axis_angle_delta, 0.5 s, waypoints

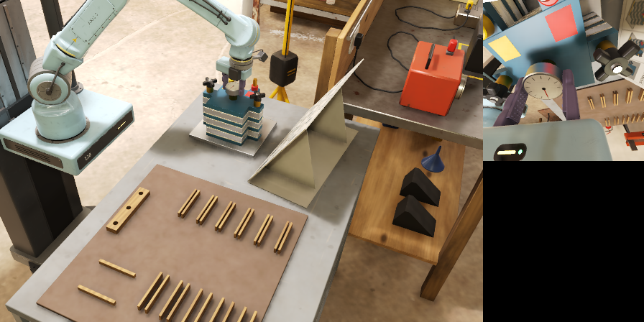R 566 241 179, 0 0 -100, 99 -16 0, 47. Base. Camera 1027 -869 962, -28 69 -66, 91 40 4

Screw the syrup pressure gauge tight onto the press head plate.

position: -1.7 -2.0 -0.1; rotation: -0.01 0.00 -1.00 63.9; gripper: 3.8
base: 0.0 0.1 0.0
